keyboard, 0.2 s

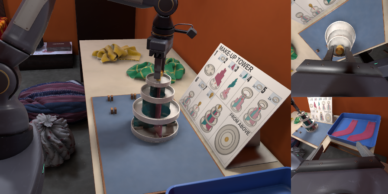R -18 326 163, 57 52 63, 69 11 -72, 110. L 65 365 813, -1 100 1, -32 1 -95, 35. Camera 600, 3 49 87, 100 -5 0

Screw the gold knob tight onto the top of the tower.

L> x13
